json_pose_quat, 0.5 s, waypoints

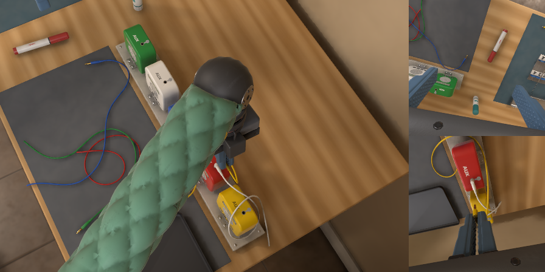R 988 -430 196, -4 -24 -97, 99 -11 -1, 6. L 853 29 299, 0 0 -100, 0 100 0, 110. Camera 764 -611 1004, 25 28 -93, 83 -56 6
{"right": {"position": [0.988, -0.430, 0.196], "rotation": [0.078, 0.740, 0.662, -0.093], "gripper": 0.006}, "left": {"position": [0.853, 0.029, 0.299], "rotation": [0.001, 0.000, -1.000, -0.002], "gripper": 0.110}}

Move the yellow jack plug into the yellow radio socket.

{"right": {"position": [0.981, -0.520, 0.165], "rotation": [0.077, 0.740, 0.662, -0.093], "gripper": 0.000}, "left": {"position": [0.853, 0.029, 0.300], "rotation": [0.000, 0.000, -1.000, -0.001]}}
